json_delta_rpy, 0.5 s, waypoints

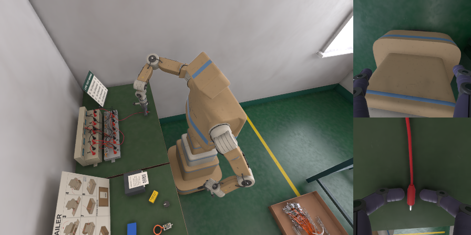R 391 -311 799, -5 1 -100, -15 -99 -1, 21, tips 0 -19 130, 0 19 131. L 26 314 502, -13 -23 -96, 99 7 -15, 126, tips 0 75 146, 0 -74 147. Base. Camera 390 600 1890, -17 -58 -80, -97 26 2

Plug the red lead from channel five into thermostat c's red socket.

{"right": {"position": {"x": -0.2, "y": 0.7, "z": -4.3}, "rotation": {"roll": 0.0, "pitch": -0.1, "yaw": 0.1}, "grip": 0.11, "thumb": {"thumb_x": 0.0, "thumb_y": 4.3, "thumb_z": 0.5}, "index": {"index_x": 0.0, "index_y": -3.7, "index_z": 0.1}}, "base": {"forward": -0.2, "left": 0.1, "turn_left": 0.0}}
